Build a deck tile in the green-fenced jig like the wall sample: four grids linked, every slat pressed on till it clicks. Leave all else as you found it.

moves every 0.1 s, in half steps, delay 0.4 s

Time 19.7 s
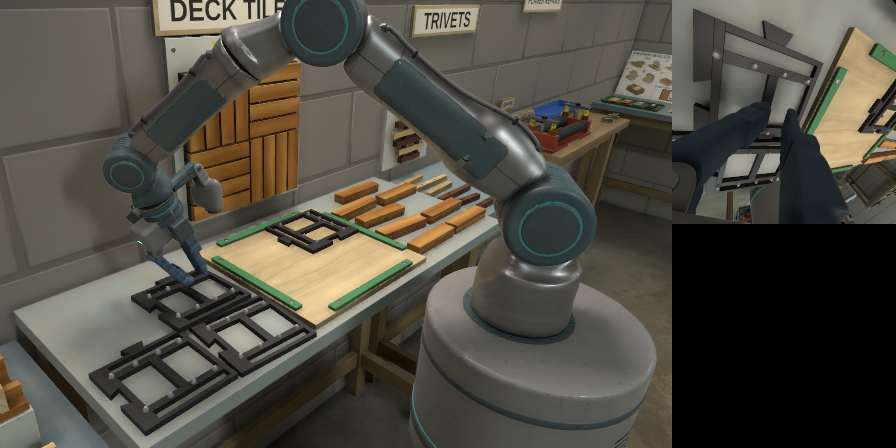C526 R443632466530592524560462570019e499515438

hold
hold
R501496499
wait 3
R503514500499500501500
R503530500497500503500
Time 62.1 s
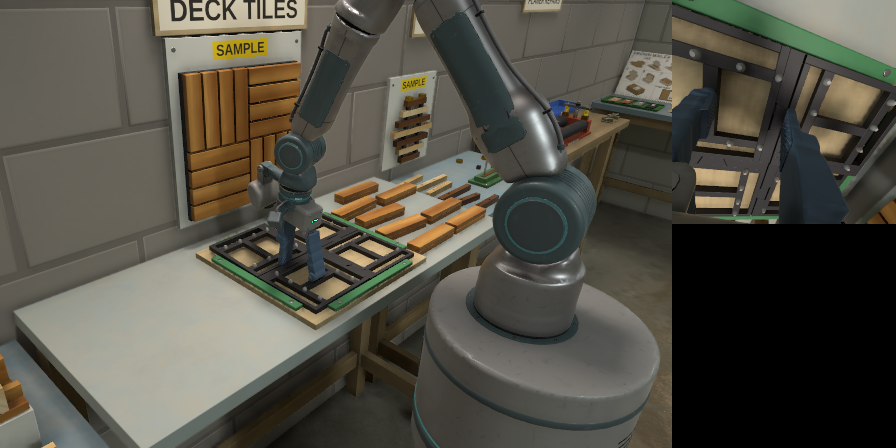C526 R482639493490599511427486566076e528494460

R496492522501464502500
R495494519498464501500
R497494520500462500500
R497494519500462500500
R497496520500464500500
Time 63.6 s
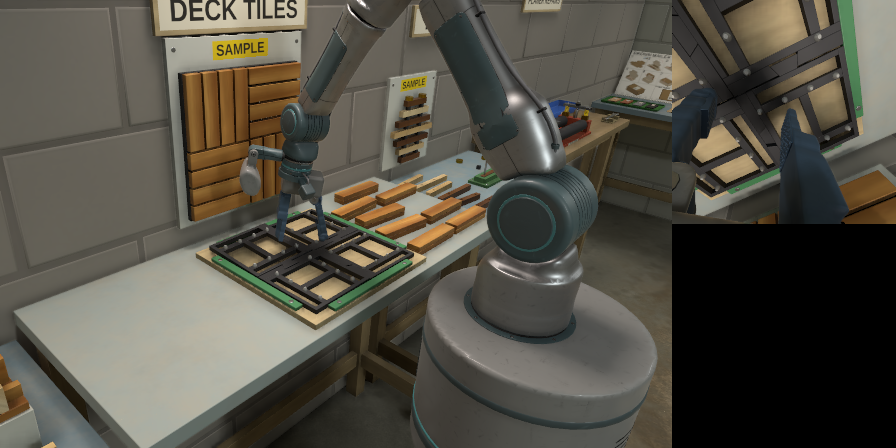C526 R479632507484599498403484484076e534495468

R496500518500464500500
R497500519502464501500
R495500518502466501500
R498504516500468500500
R498514512500476500500
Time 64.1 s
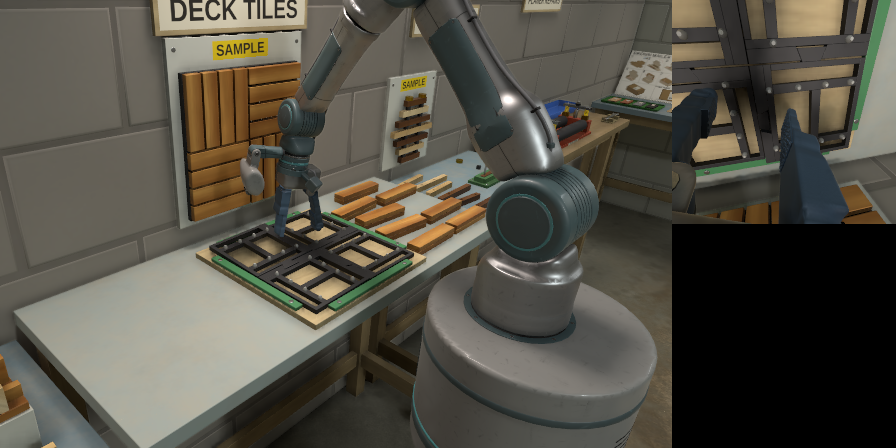C526 R478632513486599492414484452076e532498473

R499522507500488500500
R501526501500496500500
R501526499
R502526496
R503528494
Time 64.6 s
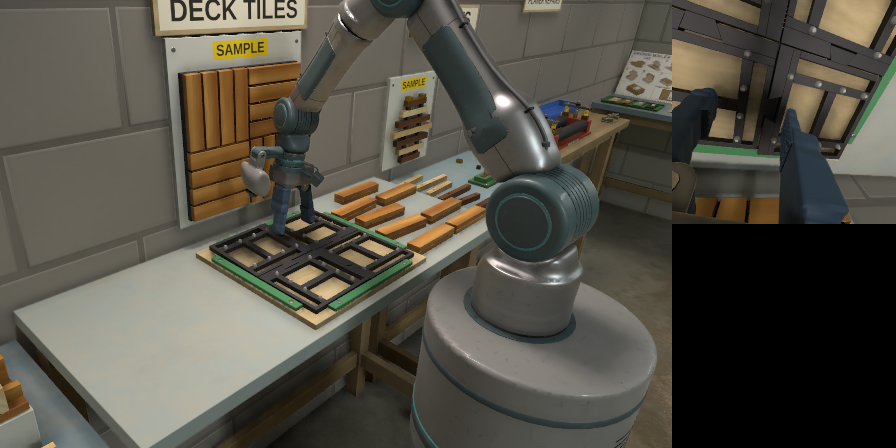C526 R476634518488599489432484428076e530502477

R503538494
R504544496
R504546496494500503500
hold
hold
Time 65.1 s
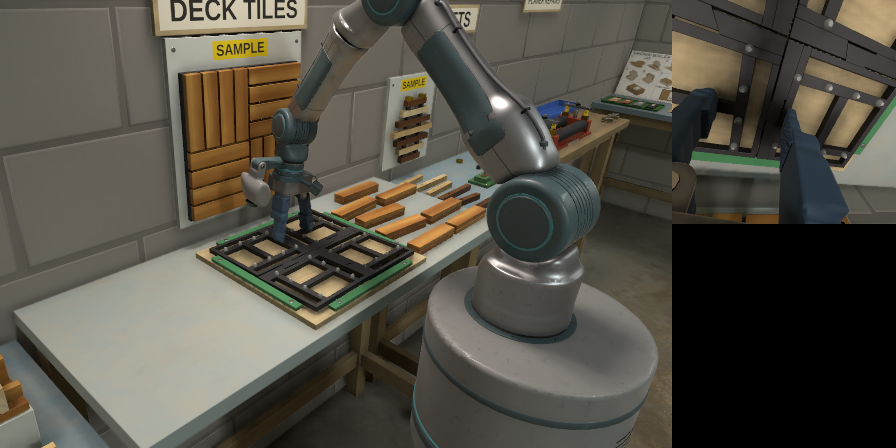C526 R476639518489599490434486427076e528505479

R503504494
R505468493493496504500
R506456486496484504500
R511462477498470504512
R510482471497464503500
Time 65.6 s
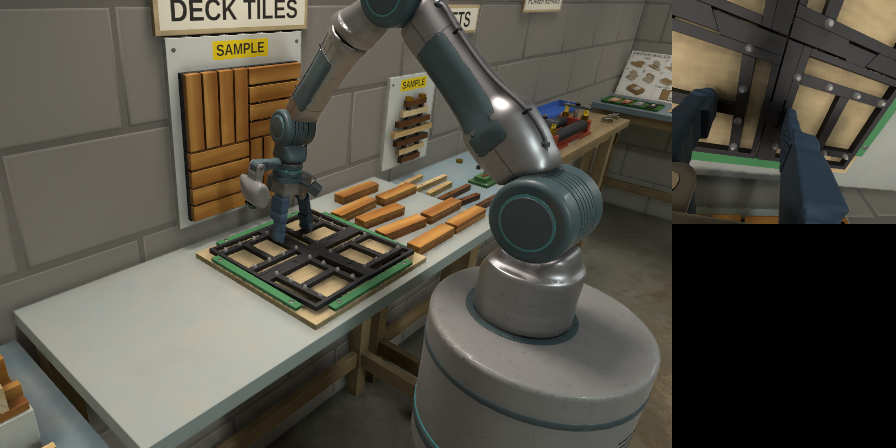C526 R476639518491599491434487426076e527506479

R507490473498464501500
R508492474498462501500
R509492475498462501500
R509494474500464500500
R508496474500464500500
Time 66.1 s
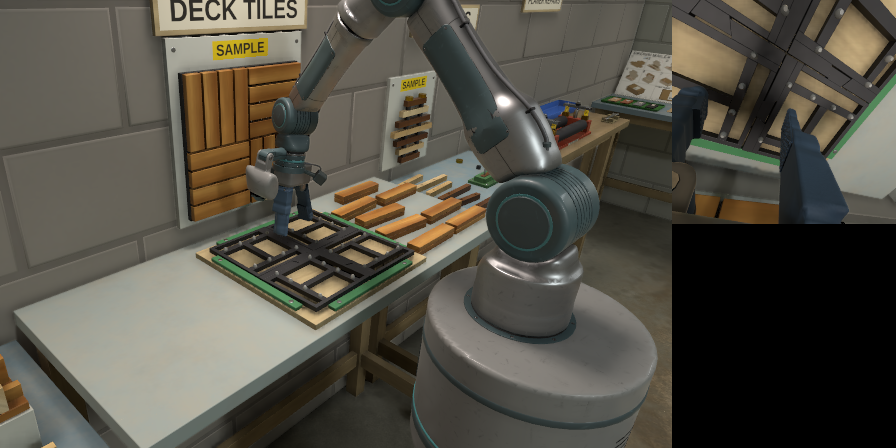C526 R478633514491599486452483414088e530501476

R509496473498464501500
R509498476498464498500
R509498477498464498500
R508498473500462500500
R508496474500462500500
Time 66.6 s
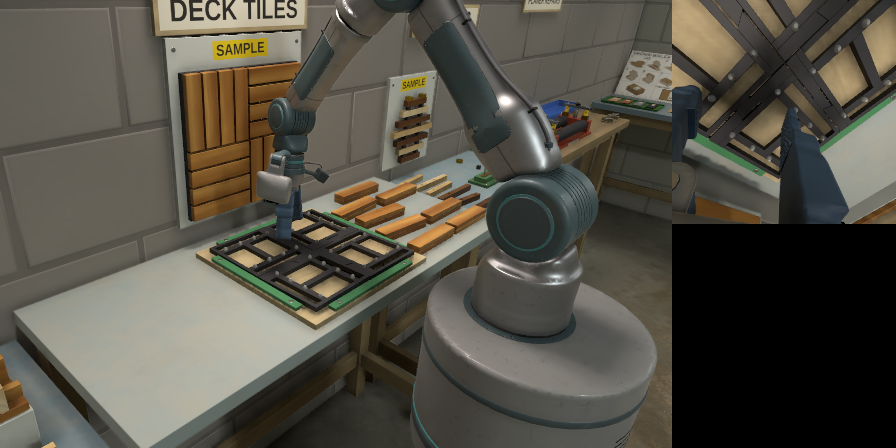C526 R480632507496599483485483403088e530500473

R510496475498464500500
R508498475498464500500
R508498475498464500500
R509498476500464500500
R510500474500464500500
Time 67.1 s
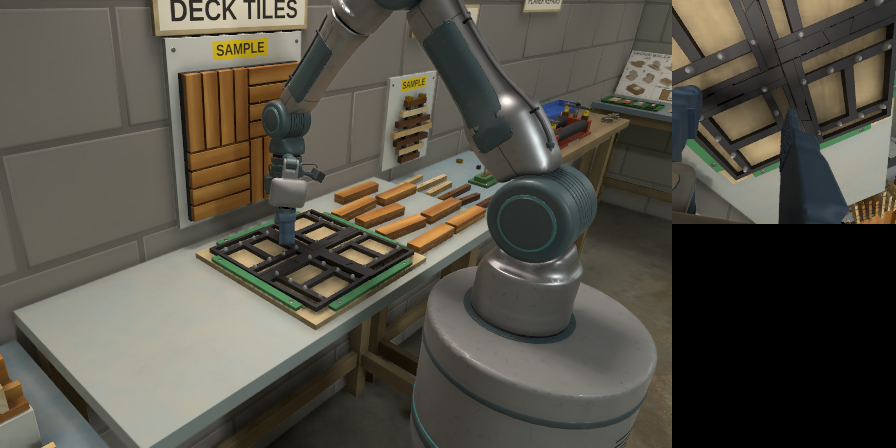C526 R482631500503598482520482404088e529499470

R510500474498464499500
R509500475498464499500
R508502477498464499500
R508504479500468500500
R506514484500478500500
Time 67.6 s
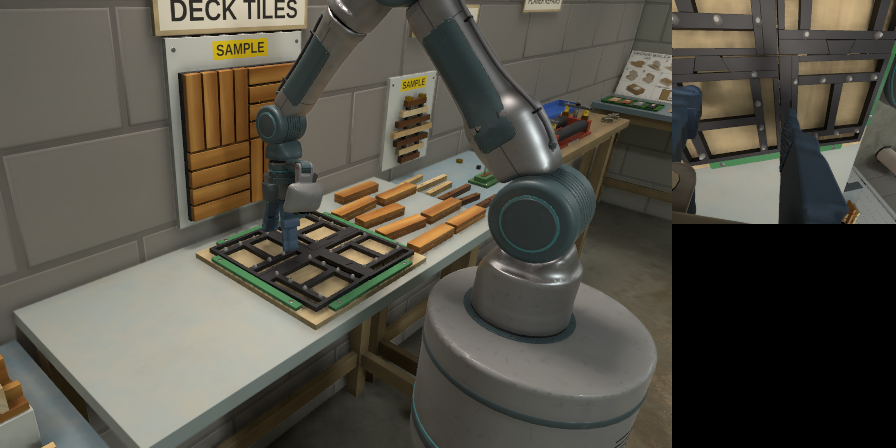C526 R484632494509598484551481416088e528497466

R504524490500488500500
R503528497
R503526500
R503522500500500500500
R503522497
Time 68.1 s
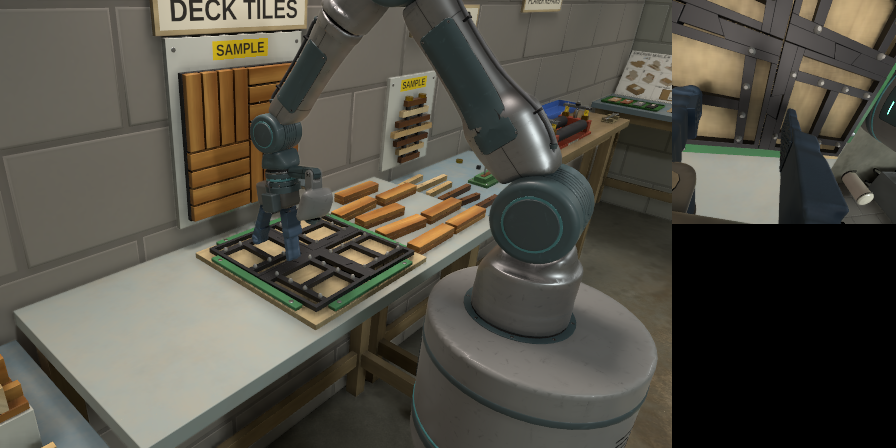C526 R485634488514598486572481434088e526497463

R503532497
R503538497
R503540497
hold
hold
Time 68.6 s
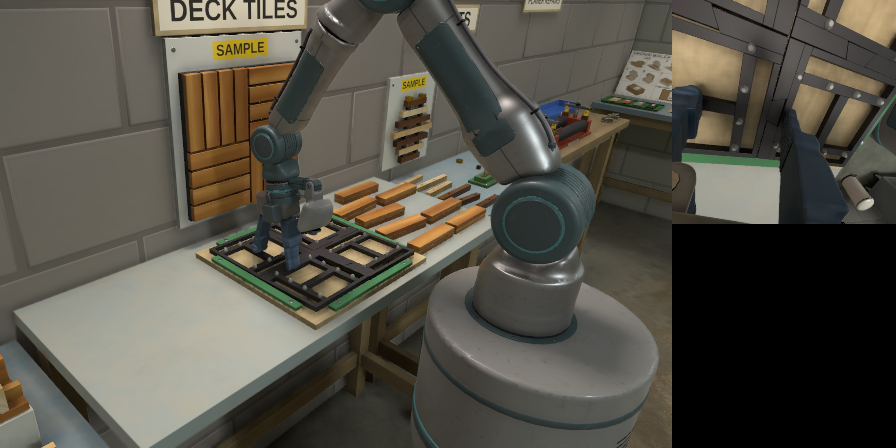C526 R485639488513598488573482434088e523500464

R500540500
R497540503
R496540504
R493542507
hold
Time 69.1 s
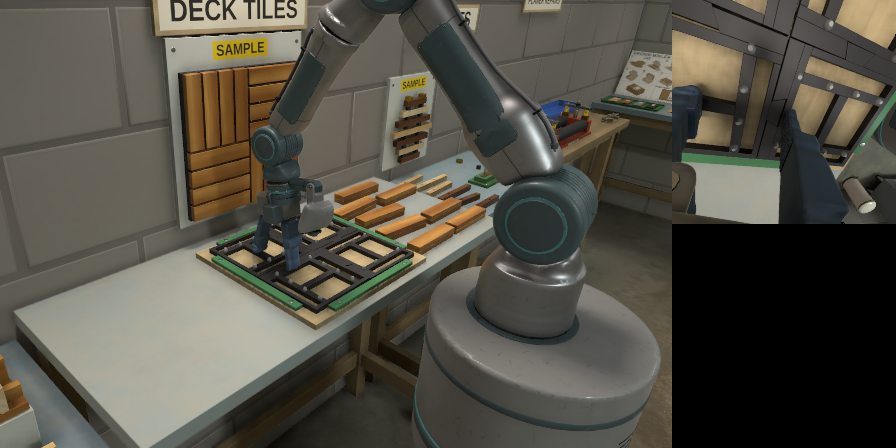C526 R485639488513599489573483434088e523500464

hold
R497500503
R503462506
R518438532
R536436562499500499491
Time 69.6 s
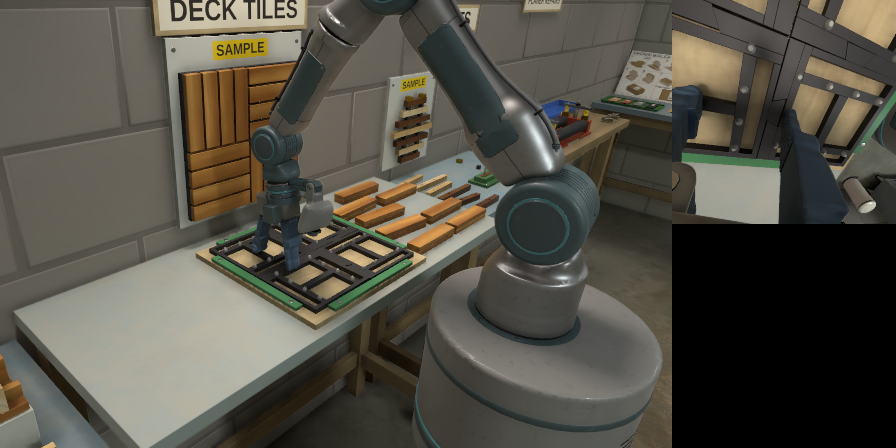C526 R485639488513599489573483434088e523501465

R543456585500502500500
R541472598501502501481
R540484602501500501500
R541488599501500501486
R541490599503500500500
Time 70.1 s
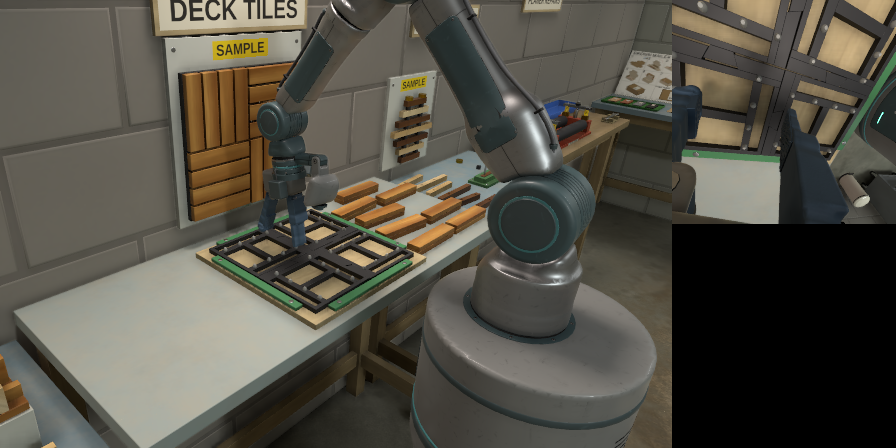C526 R489628499514598487573481434088e529496465

R541492599504500502491
R539494600
R540494602503500500490
R539498600503500500500
R541500599504500502500
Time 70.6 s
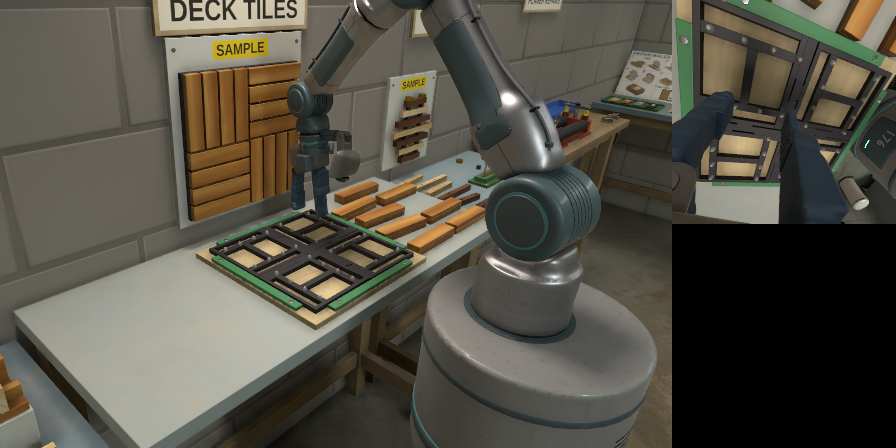C526 R500625526512598487573483434056e537498477

R541500599
R540500599
R538504599503502500500
R538506599504502502500
R540508597
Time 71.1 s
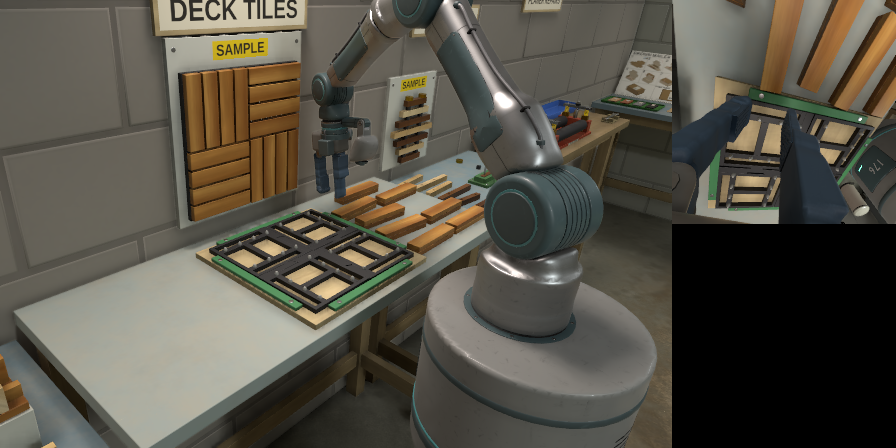C526 R511624554511599489573485433041e542506491

R538510596504500502500
R537516592
R533520584
R524524560
R515524536504500502500
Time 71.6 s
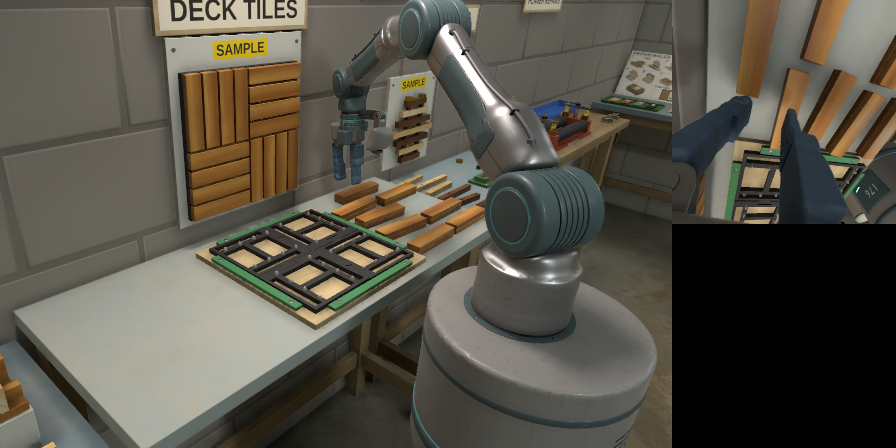C526 R522626582510599490573486433041e547521506

R507514516
hold
hold
R499496496500500500500
hold
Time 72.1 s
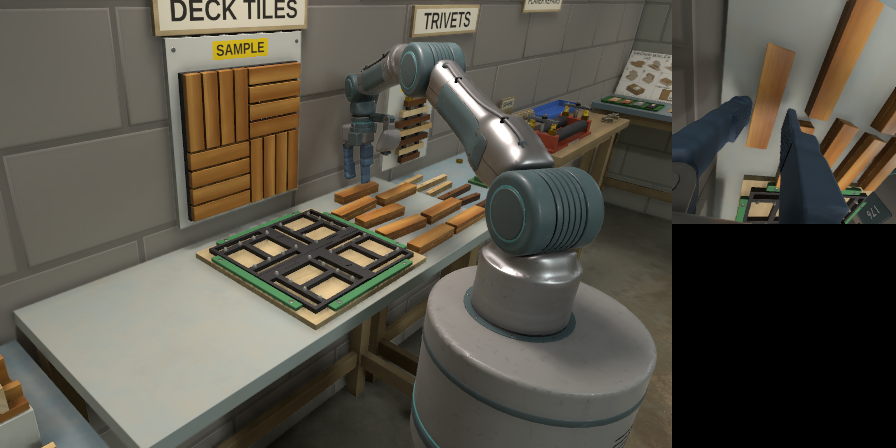C526 R529632600509599491573488432041e551541518

hold
hold
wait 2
R499496496
hold
hold
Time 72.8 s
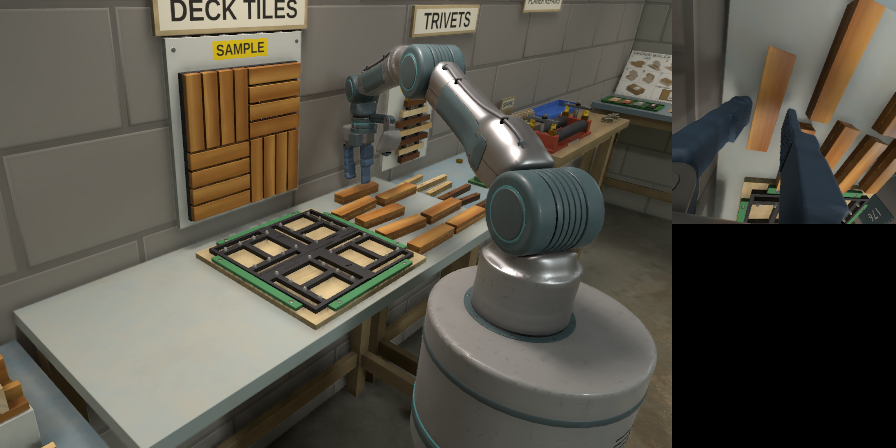C526 R529632600509599492573488432041e551542518

hold
R503506492
R505518490
R500528494
R497532500
R496526498
R499514499500500500496
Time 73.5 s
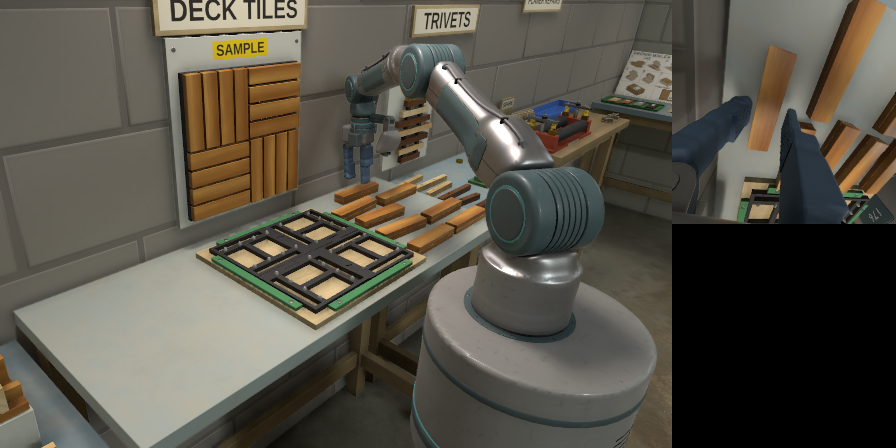C526 R529633600509599492573488432041e551542518

R500506497
R502502496
hold
hold
hold
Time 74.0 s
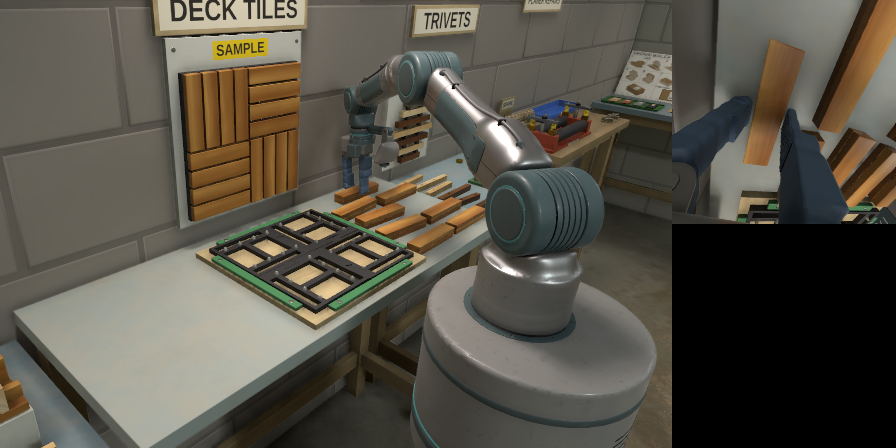C526 R528640600509599491573488432041e550546519

R500498497500500500492
hold
hold
hold
R502486496500500500493
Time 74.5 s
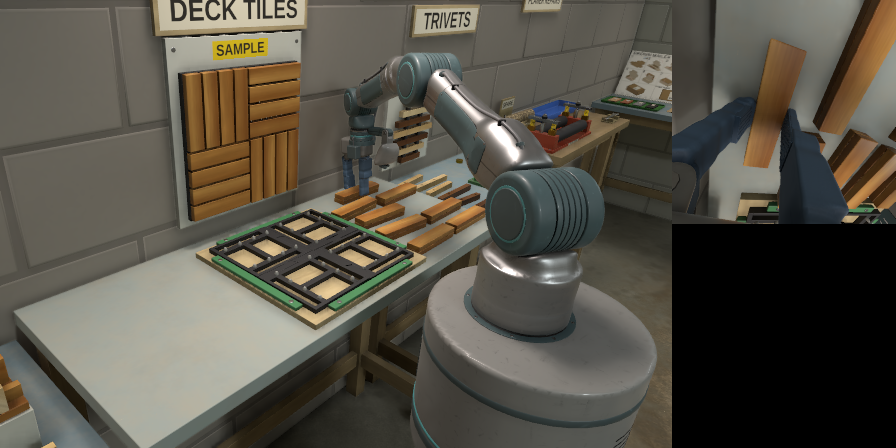C526 R528641600509599491573488432037e550546519

R500468494500500500504
R495450483
R483442461
R471444440
R462454423
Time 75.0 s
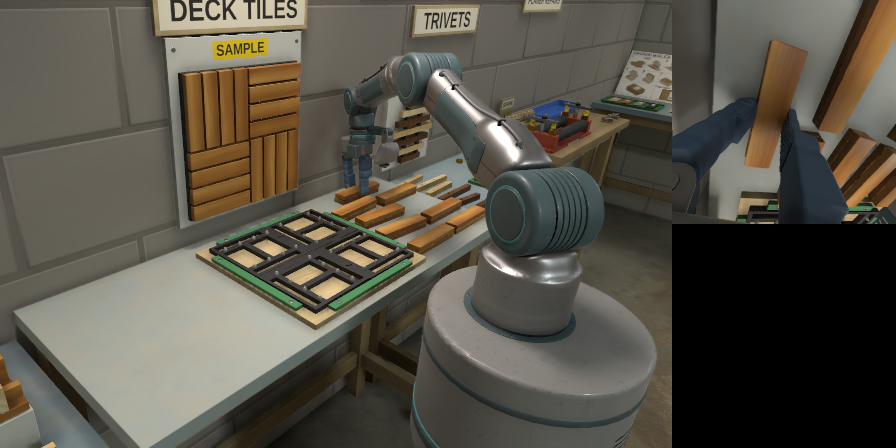C526 R528640600509599491573488432034e550546519

R458468415500498500500
R456476412
R452482413
R448486415
R442492417
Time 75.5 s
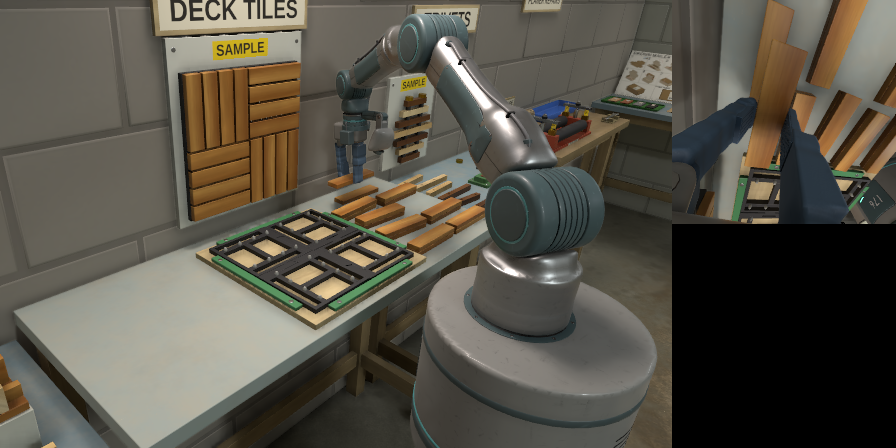C526 R521627586509599492573488432035e548528511

R439496420
R436502423
R435506424
R436514428500498500500
R439520440
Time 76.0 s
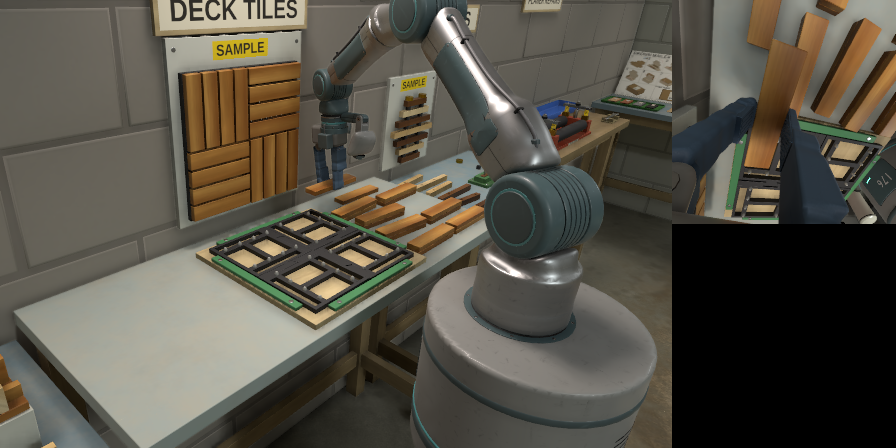C526 R507624563509599492573488433035e542513498

R451524455
R470528473
R486524488
hold
hold
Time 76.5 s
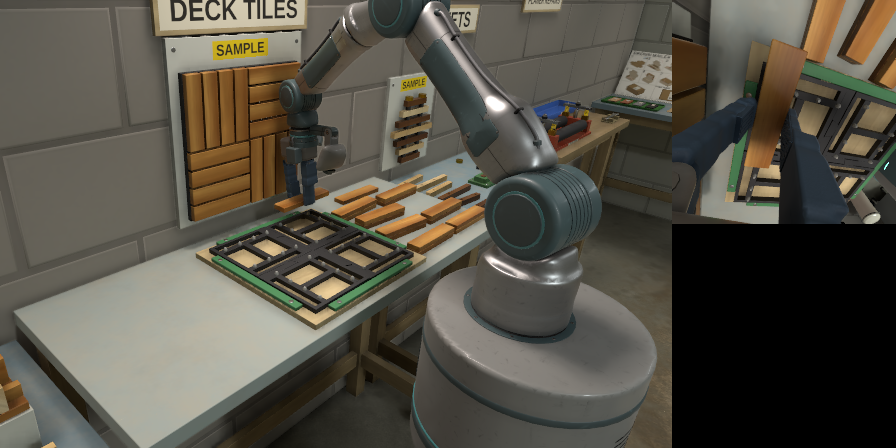C526 R489629546510599492574488433035e532511489

R501496499
hold
hold
hold
R501498499
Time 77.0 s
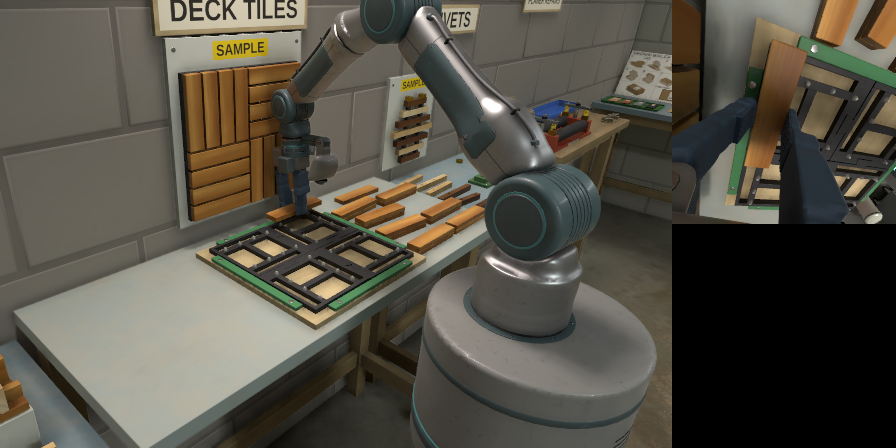C526 R487633543509599492574488433035e529513489

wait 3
R507500493
R509506489499500501500
R502508496
R494510503
R494514503
R499514499
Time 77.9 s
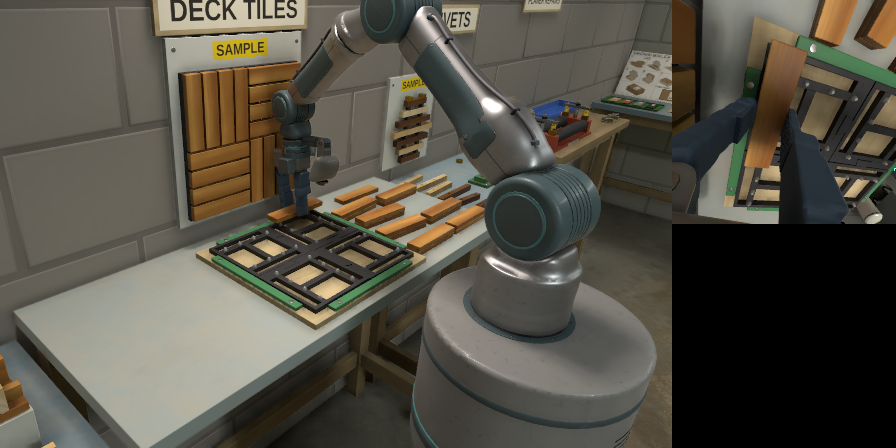C526 R487634543509599492574488433035e529513489

R501510499
R501504499500500500510
R501500499500500500506
hold
hold
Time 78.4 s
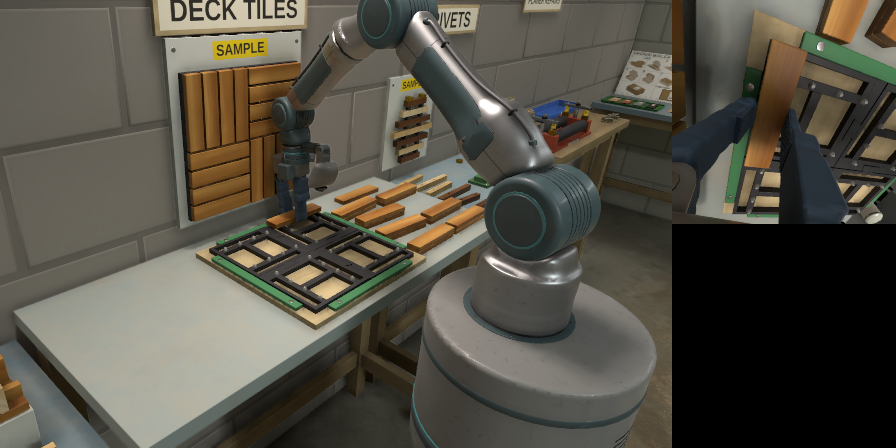C526 R486637543509599491574488433035e528515490

R500496497
R500480497504500504500
R501466499508500509500
R497470503508500509500
R491486508507500507500
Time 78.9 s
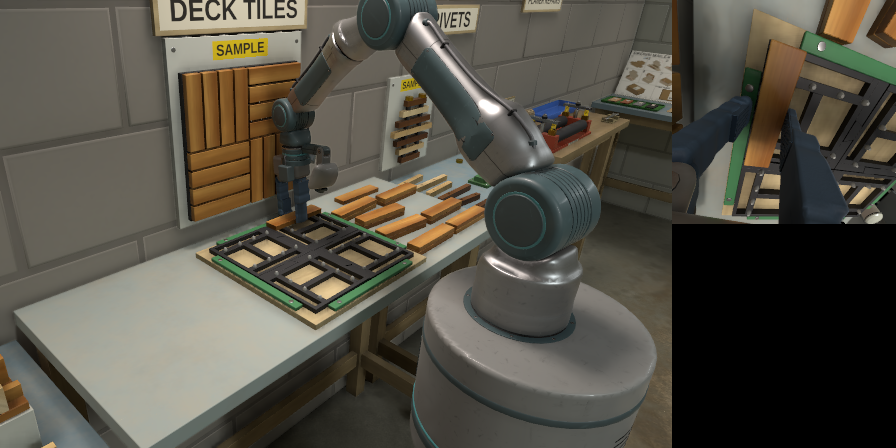C526 R487638543509599491574488433041e528516491

R481498515505500506500
R478502517507500507500
R485506511505500506500
R496510504504502504500
R501520499
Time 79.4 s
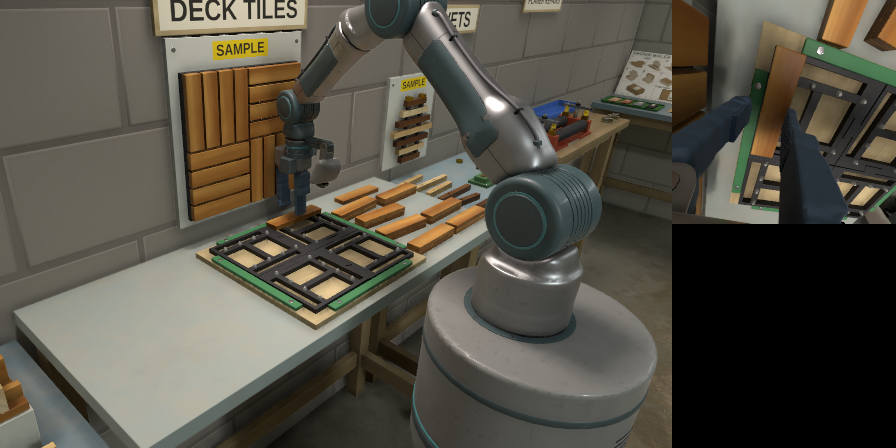C526 R485633545502600497574496433041e531511488

R501530499501500501500
R500540497
R500552497
R500554497
hold
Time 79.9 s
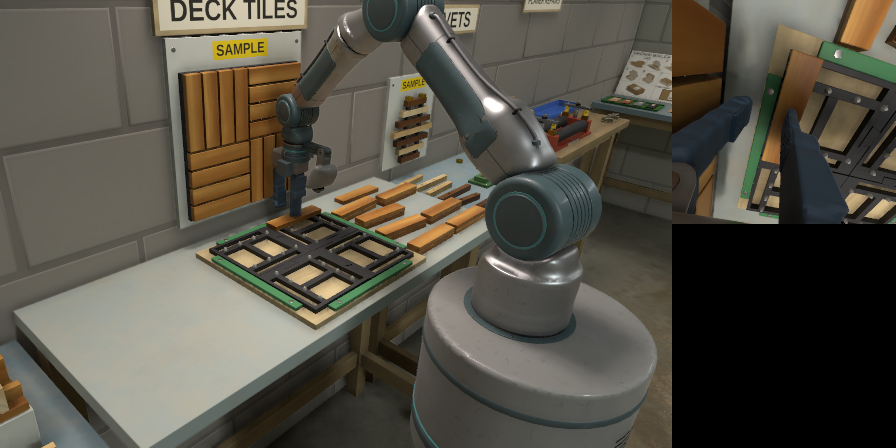C526 R482636547498600501574502432041e530512489

hold
R503512497
R508474503
R536448522500500500500
R567436539499500499500
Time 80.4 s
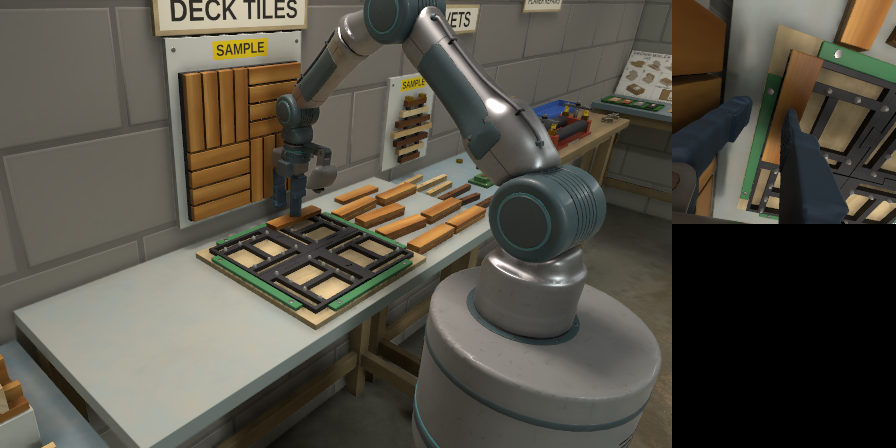C526 R482636547498600501574502432041e529513489

R584452554497500497500
R580472565496500496500
R578486572496500496500
R576492575497502494500
R573496577497502494500
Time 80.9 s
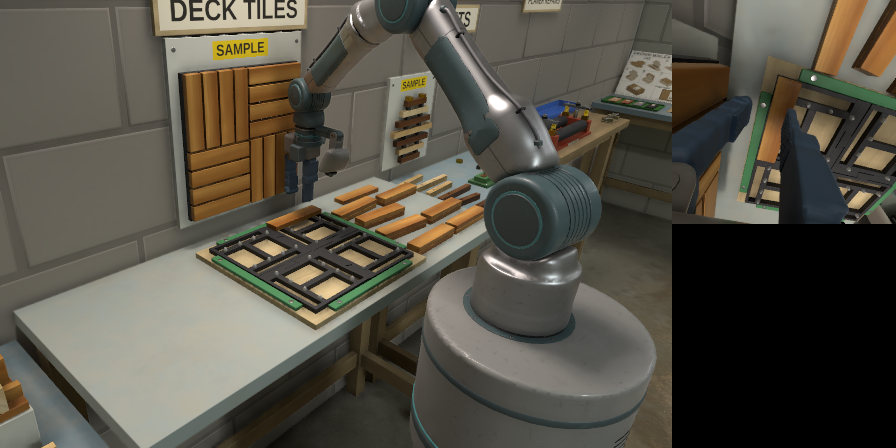C526 R492626554500600499574500433041e535509489

R567500579497500494500
R563504583497500494500
R559508584497500494500
R552516583499500496500
R545524575499502496500
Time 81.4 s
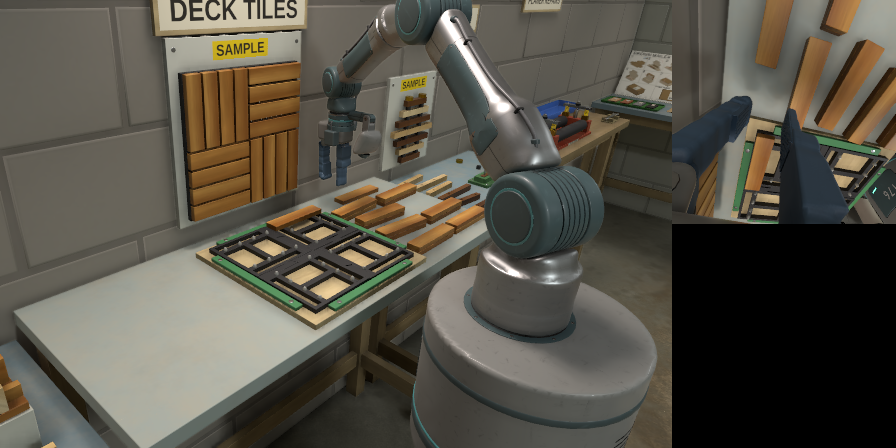C526 R512624574504600495573494432041e545514500

R532528552
R519530529500500497500
R510516510
hold
hold
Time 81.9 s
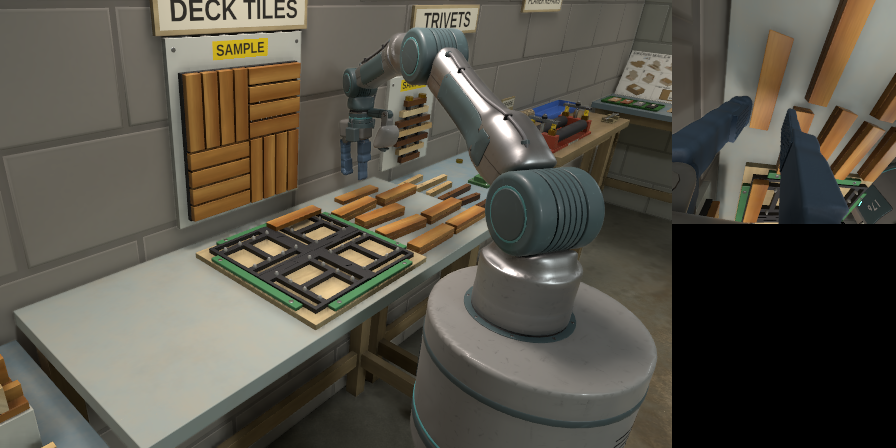C526 R527629597508599491572488432041e550534515

hold
hold
hold
R499498496
R499496496
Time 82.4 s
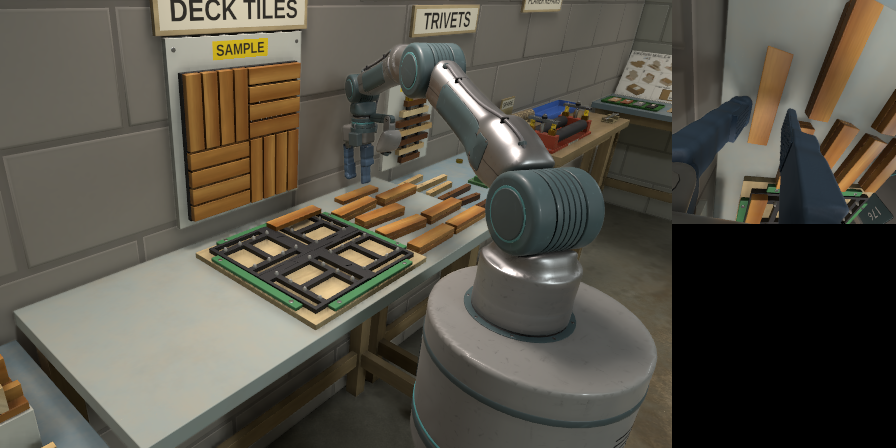C526 R529632600509599491572488432041e551541518

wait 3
R504516493
R506534492
R502546496
R496546501
R496534501
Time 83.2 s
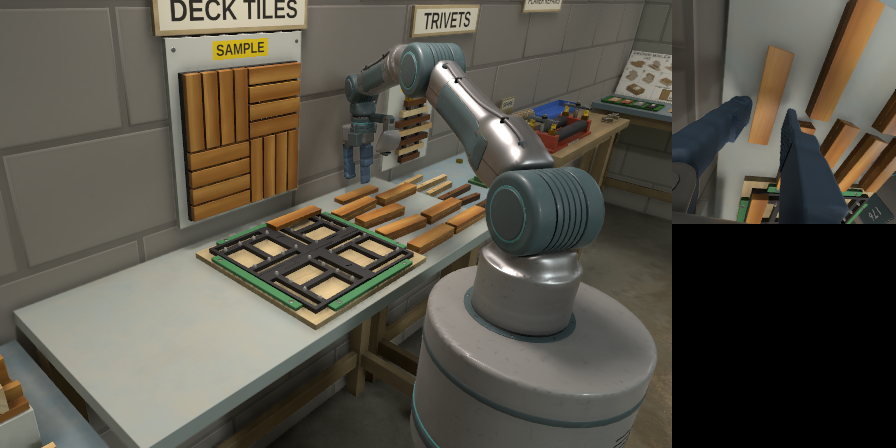C526 R528632599509599492572488432041e551541518

R499518499501500501496
R502506496
hold
R502500496
hold
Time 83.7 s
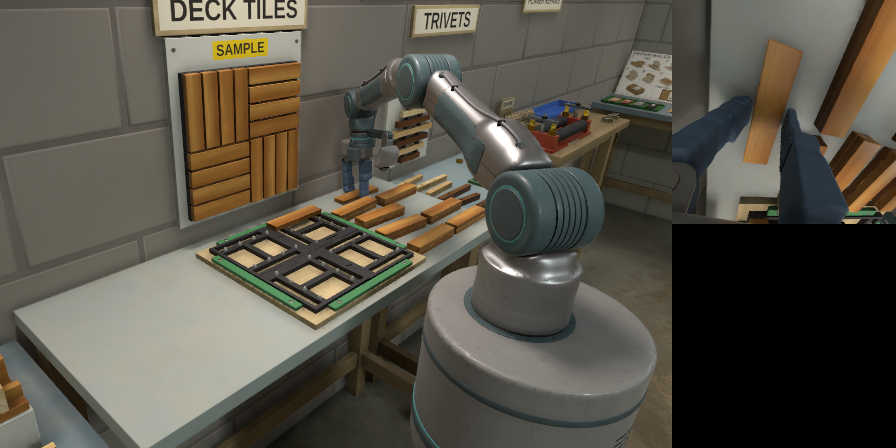C526 R528643600509599491572487432041e550547520

R502500496499500499493
hold
hold
hold
R502488496500500500493
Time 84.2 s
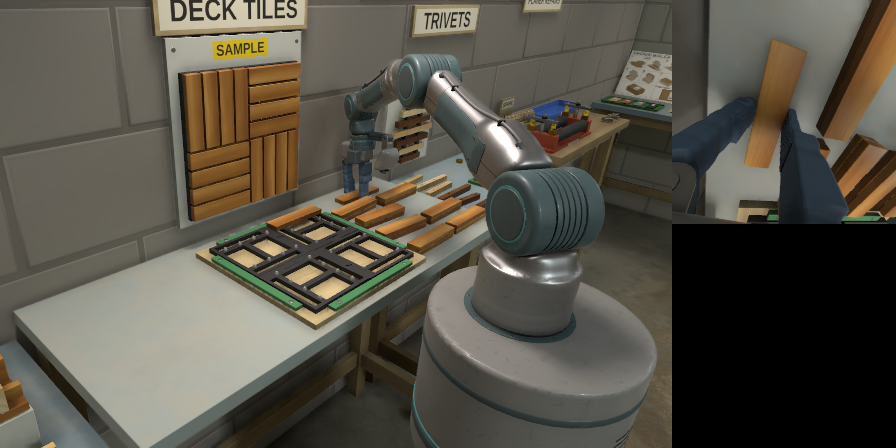C526 R528644600508599492572489432035e550547520

R502468496500500500504
R495444486500506500500
R484430466500514500500
R471434445500524500500
R461450430500532500500
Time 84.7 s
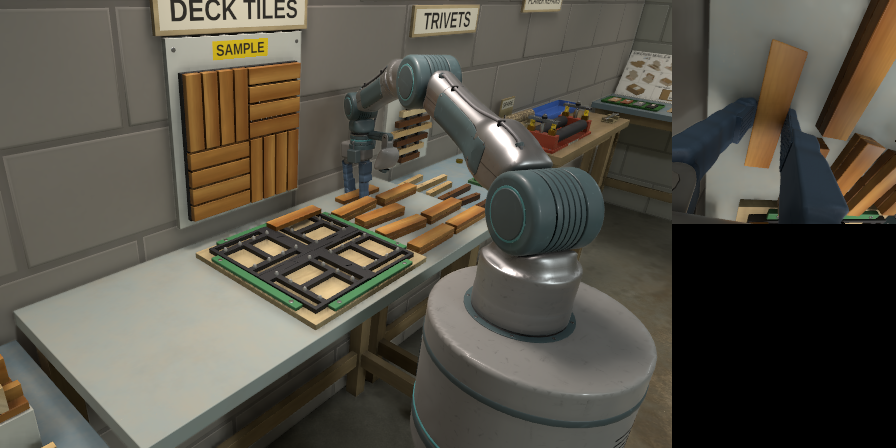C526 R528643600508599492572488432034e550547520

R456468425498536499500
R455476427498538499500
R455482426499538502500
R457484424499536502500
R455486425497536501500
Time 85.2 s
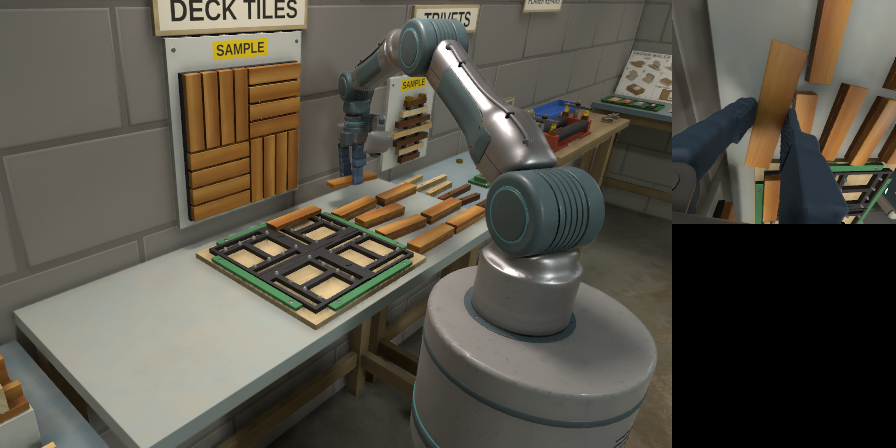C526 R521629587506599491557489419034e549530512

R453488425498538499500
R455490426500538500500
R455490425500536500500
R456492425500536500500
R455496427500538502500
